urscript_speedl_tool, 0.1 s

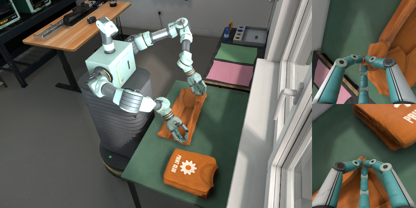R 69 1062 824, 47 75 -47, -87 49 -9, 1, tips 0 -11 145, 6 4 144, -6 5 144. L 210 990 1140, 43 88 -21, -77 24 -60, 4, tips 0 11 144, 8 -5 144, -8 -5 144. Base. Camera 1094, -6 68 73, 100 9 0

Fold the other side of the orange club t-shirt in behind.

speedl(in_tool([0.008, -0.007, 0.004, -0.07, -0.03, -0.02]), a=5) # right
rq_move(255) # right
set_thumb([0.000, 0.000, 0.000]) # right
set_index([0.000, 0.000, 0.000]) # right
set_middle([0.000, 0.000, 0.000]) # right
speedl(in_tool([0.074, -0.035, 0.046, -0.05, -0.09, -0.01]), a=5) # left
rq_move(255) # left
set_thumb([0.000, 0.000, 0.000]) # left
set_index([0.000, 0.000, 0.000]) # left
set_middle([0.000, 0.000, 0.000]) # left
set_base([0.000, 0.000, 0.00])
